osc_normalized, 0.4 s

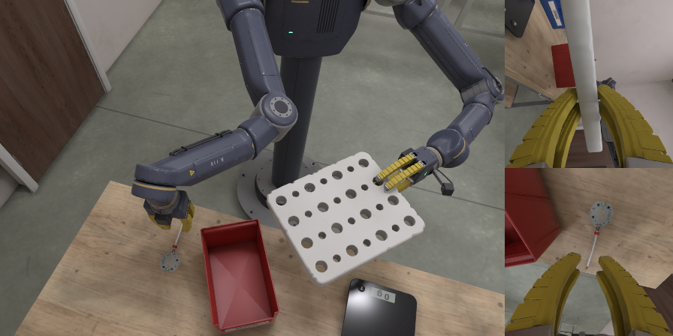R 662 -394 98, -9 2 -100, -15 -99 0, 30. L 624 122 191, 49 -87 0, 0 0 100, 24. Camera 1090 -209 992, -55 1 -83, 3 100 0

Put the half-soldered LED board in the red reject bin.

[-0.033, -0.022, -0.326, -0.004, 0.022, -0.194, 0.46, 0.000, 0.000, 0.000, 0.000, 0.000, 0.000, 0.70]
